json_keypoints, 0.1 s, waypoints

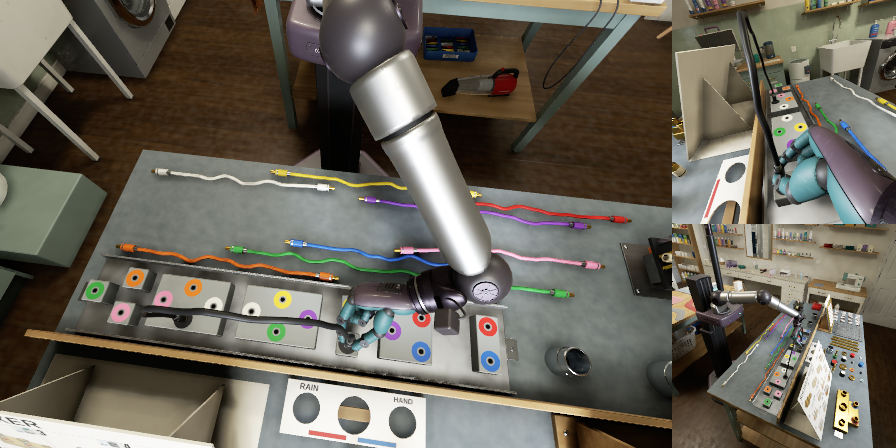R 706 98 949, 65 -31 -69, -43 -90 0, 3, tips 15 34 124, 17 59 125, 7 45 62, -10 43 55, -22 42 50. Base. Camera 747 74 1506, -41 -4 -91, -12 99 1
{"arm": {"points": [627.3, 135.3, 1031.6, 710.7, 108.3, 948.8, 700.7, 87.4, 948.8], "thumb": [14.7, 33.7, 124.2], "index": [16.6, 58.7, 125.2], "middle": [6.8, 45.0, 61.8], "ring": [-10.5, 43.4, 55.1], "little": [-22.4, 42.2, 50.3]}, "base": [0.0, 0.0, 0.000]}

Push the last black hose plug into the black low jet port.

{"arm": {"points": [628.3, 134.9, 1032.8, 709.8, 106.8, 948.7, 701.2, 88.8, 948.8], "thumb": [17.4, 48.7, 119.3], "index": [18.4, 44.6, 120.1], "middle": [6.8, 45.0, 62.1], "ring": [-10.7, 42.4, 55.9], "little": [-21.7, 41.8, 50.7]}, "base": [-0.9, 0.0, 0.000]}
